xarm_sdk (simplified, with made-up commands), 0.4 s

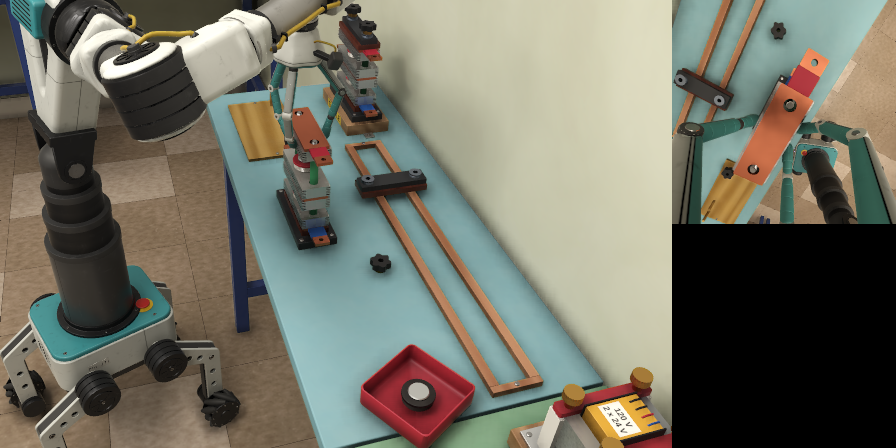R 299 -417 191, -1 -1 -100, -94 35 0, 45, tips 0 -45 199, 19 13 197, -13 14 197. Camera -305 -1292 828, 49 62 -61, 80 -60 4
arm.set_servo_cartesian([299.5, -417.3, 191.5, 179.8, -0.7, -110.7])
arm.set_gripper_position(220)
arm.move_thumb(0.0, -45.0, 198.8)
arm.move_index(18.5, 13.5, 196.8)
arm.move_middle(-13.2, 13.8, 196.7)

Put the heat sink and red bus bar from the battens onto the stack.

arm.set_servo_cartesian([299.7, -416.8, 186.0, 180.1, -0.7, -110.7])
arm.set_gripper_position(147)
arm.move_thumb(-1.0, -16.0, 192.8)
arm.move_index(22.7, -2.6, 194.8)
arm.move_middle(-16.8, -6.7, 193.6)
